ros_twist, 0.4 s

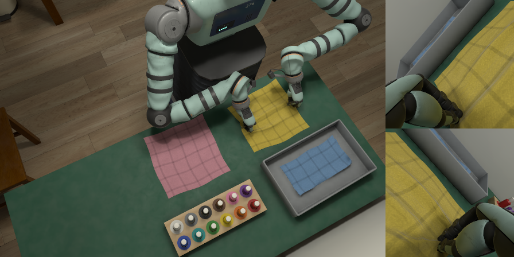R 369 -57 13, 1 0 -100, 100 2 1, 0, tips 13 35 104, 18 43 106, 8 48 104. L 364 148 14, 1 0 -100, -100 -3 -1, 0, tips 9 -38 104, 18 -38 104, 3 -45 106. Base. Camera 684 -458 1152, -32 17 -93, 44 90 1

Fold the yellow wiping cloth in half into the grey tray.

right_twist: {linear: {x: -0.002, y: -0.001, z: -0.002}, angular: {x: 0.00, y: 0.00, z: 0.00}}
right_gripper: {position: 0.000}
right_thumb: {thumb_x: -0.002, thumb_y: -0.004, thumb_z: 0.005}
right_index: {index_x: -0.001, index_y: 0.003, index_z: 0.004}
right_middle: {middle_x: -0.001, middle_y: 0.003, middle_z: 0.002}
left_twist: {linear: {x: -0.002, y: -0.001, z: 0.009}, angular: {x: 0.00, y: 0.00, z: 0.00}}
left_gripper: {position: 0.000}
left_thumb: {thumb_x: 0.008, thumb_y: -0.072, thumb_z: -0.043}
left_index: {index_x: -0.009, index_y: 0.049, index_z: -0.030}
left_middle: {middle_x: 0.002, middle_y: 0.018, middle_z: -0.014}
cmd_vel: {linear: {x: 0.000, y: 0.000}, angular: {z: 0.000}}
